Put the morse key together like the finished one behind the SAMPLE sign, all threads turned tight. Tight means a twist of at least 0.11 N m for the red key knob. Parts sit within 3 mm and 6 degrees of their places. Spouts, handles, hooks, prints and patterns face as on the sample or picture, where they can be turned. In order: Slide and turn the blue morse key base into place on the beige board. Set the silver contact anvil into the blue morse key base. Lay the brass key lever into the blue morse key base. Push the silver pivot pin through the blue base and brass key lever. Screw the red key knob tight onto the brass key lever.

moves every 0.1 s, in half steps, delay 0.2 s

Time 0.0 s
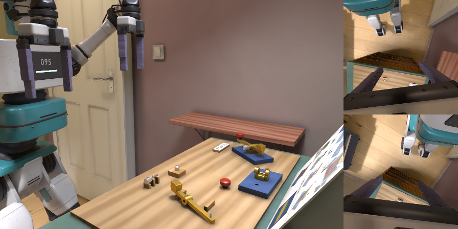C513 R417526426500600500529500596128e370471369 L463513493500600500529500596128e439458563

hold
B500500504
B500500516
B500500532
L501500504 B500500546
R501500502 B500500557
R501500502 B500500564
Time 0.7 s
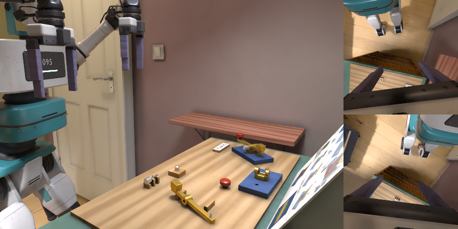C513 R423526432500600500521500598128e381471371 L463513503500600500521500598128e433458570

B500500568
R501500502 B500500569
B500500566
B500500558
B500500547
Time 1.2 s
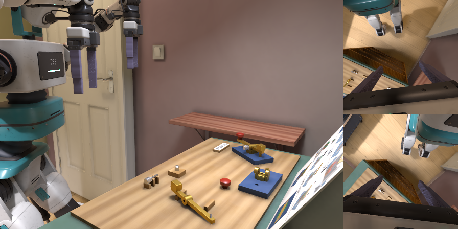C513 R436526452500600500495500600128e412471382 L457513531500600500495500600128e411458588

B500500534
R499500498 B500500519
L499500498 B502500504
R501500496 L501500497 B510500493
R501500497 B523500485
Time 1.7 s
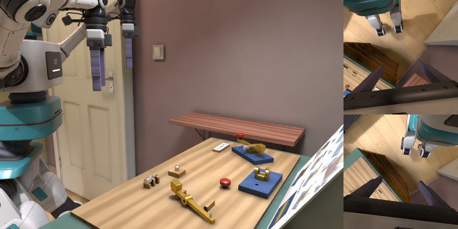C513 R441526462500600500484500599128e424471390 L452513542500600500484500599128e400458594

B535499478
R504502501 L506504500 B545499471
B553498467
B559498463
L502500499 B562498461
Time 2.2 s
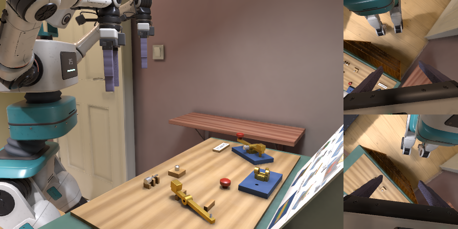C513 R457526456500600500493500600128e434471385 L477513534500600500493500600128e429458591

B563498461
B561498462
B556498464
B548498469
B539499475
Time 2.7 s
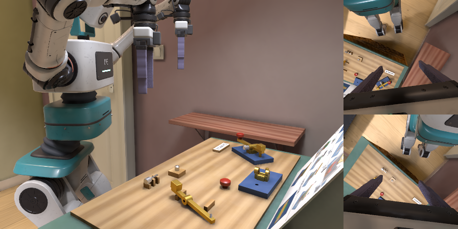C513 R485526444500600500508500600128e451471378 L516513519500600500508500600128e477458582

B529499482
B517500489
hold
hold
hold
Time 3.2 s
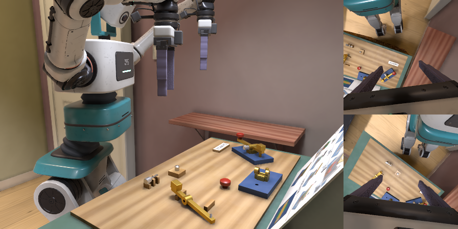C513 R495526437500600500514500599128e457471374 L531513510500600500514500599128e496458576

hold
hold
hold
L498500501
hold
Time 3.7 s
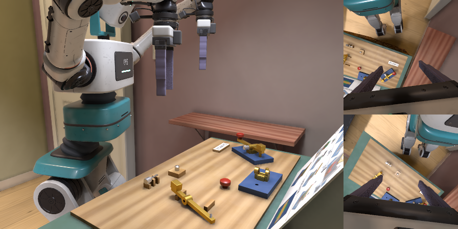C513 R494526438500600500514500599128e457471374 L530513511500600500514500599128e495458576

hold
hold
R511506496500510500477
R525514492500522500500
R546526485500540500500
R565538479500558500500
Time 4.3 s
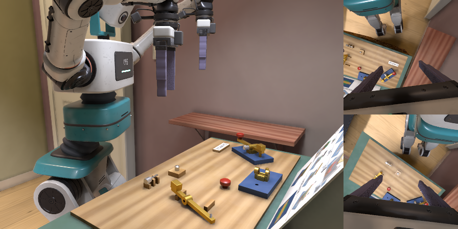C513 R497527437500600500522500598128e458472374 L530513511500600500514500599128e495458576

R578546473500570500500e522506510
R585548471499576498500e525504513
R588548472499578498500e531506518
R588550472499578498500
R588550472499578498500
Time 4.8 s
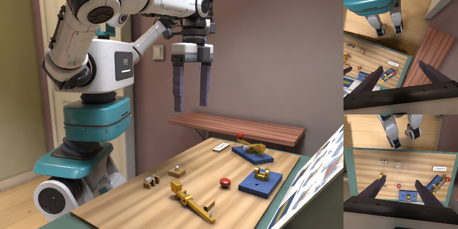C513 R518540430499600500577501564105e465474377 L530513511500600500514500599128e495458576

R588548472499578498500
R590548472499578496500
R590550472499578496500e544516534
R588552472499578498500e549520541
R586552473499576498500
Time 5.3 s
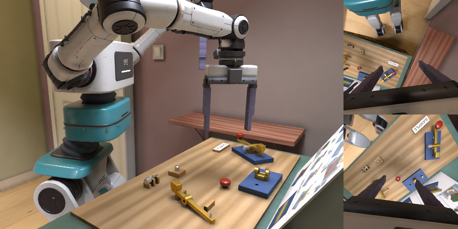C513 R542554422499600500600501494105e477478385 L530513511500600500514500599128e495458576

R576558476499566498500
R564564482499554498500
R541570489499534496500
R520570496499516496500
R506554498
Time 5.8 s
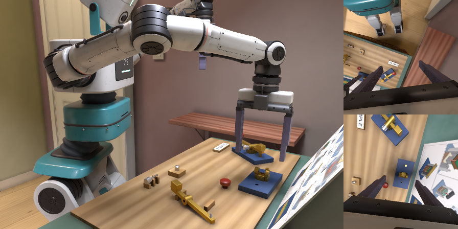C513 R560571416499600500581501442105e490489396 L530513511500600500514500599128e495458576

R502536499
R500516500
R500504500502500499500
hold
hold
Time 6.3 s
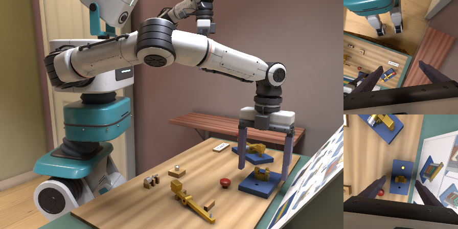C513 R561579415500600500580500440105e491494396 L530513511500600500514500599128e495458576

hold
R501508502
R501516504498500501484
R501524502
R501528502
R500526500
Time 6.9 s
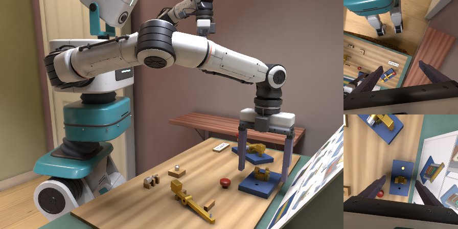C513 R561581416500600500580500440105e491495396 L530513511500600500514500599128e495458576

R500520500
hold
hold
hold
hold
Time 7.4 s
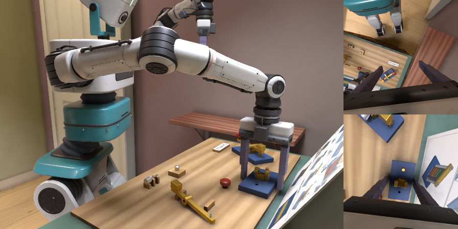C513 R561587416500600499580500440089e492498396 L530513511500600500514500599128e495458576

hold
R500500500500500500480
hold
hold
hold
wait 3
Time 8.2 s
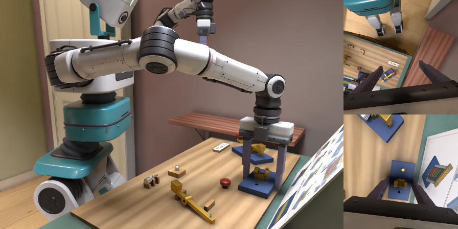C513 R561587416500600499580500440076e492497396 L530513511500600500514500599128e495458576

R500500500500500500490
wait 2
R499496509500506500500
R495492518500516500500
R493492532500530500500e499482509
R493490536502540499500
R496492533502546499500e502496506
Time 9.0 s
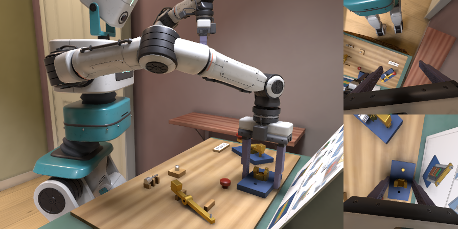C513 R560587418500600499574500433077e492496397 L530513510500600500514500599128e495458576

R498492520500546500500e501502502
R501496508500536500500
R501498502500522500500
R500500500500510500500
hold
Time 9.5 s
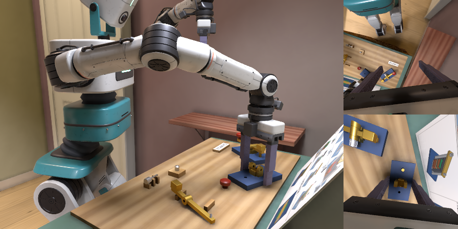C513 R559587423499600500545500411076e493496398 L530513511500600500514500599128e495458576

hold
R500500500499500498520
hold
hold
hold
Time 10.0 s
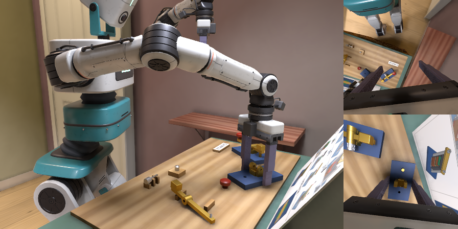C513 R559587423500600499542500409078e493496398 L530513511500600500514500599128e495458576

hold
hold
hold
hold
R500488500
R500472500
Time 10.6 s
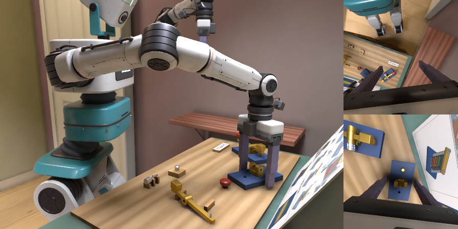C513 R559587423500600499542499409096e493496398 L530513511500600500514500599128e495458576

R496450501
R486436502501500502460
R456446506501500502460
R424468512500500500460
R403486512
